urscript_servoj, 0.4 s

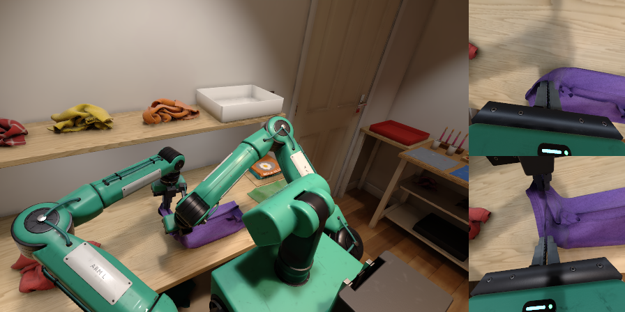R joints 130 -1 -98 112 -89 77 -62, 429 143 131, 56 6 -83, -3 -100 -9, 4. L joints 118 31 -100 103 106 -94 64, 552 128 129, 10 12 -99, -10 -99 -13, 3. Torso joints 390. Base. Camera -128 328 757, 69 -51 -51, -56 -83 7
servoj([2.2764, -0.0257, -1.7104, 1.9612, -1.5541, 1.3373, -1.0805]) # right
rq_move(246) # right
servoj([2.0537, 0.5389, -1.7391, 1.7995, 1.8529, -1.6485, 1.1141]) # left
rq_move(249) # left
set_torso([0.390])
set_base([0.000, 0.000, 0.0000])

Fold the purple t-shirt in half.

servoj([2.2764, -0.0247, -1.7102, 1.9620, -1.5546, 1.3369, -1.0803]) # right
rq_move(241) # right
servoj([2.0536, 0.5379, -1.7394, 1.7990, 1.8523, -1.6486, 1.1137]) # left
rq_move(242) # left
set_base([-0.009, -0.090, 0.0014])
